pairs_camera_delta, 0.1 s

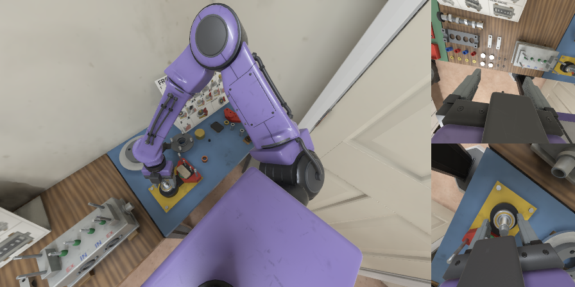R -204 163 582, 0 71 70, -100 -1 0, 59. L -565 256 165, 0 56 83, 70 -60 40, 94. Base. Head -46 56. Camera 658, 0 -56 -83

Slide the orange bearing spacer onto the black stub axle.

R: position x=+19 y=-45 z=-30 rotation rx=+2.5 ry=+5.7 rz=+7.6 | L: position x=+1 y=+0 z=-1 rotation rx=+0.0 ry=-0.1 rz=+0.0 | base forward=+0 left=+0 turn_left=+0.0 | head pan=+0.1 tilt=+0.0
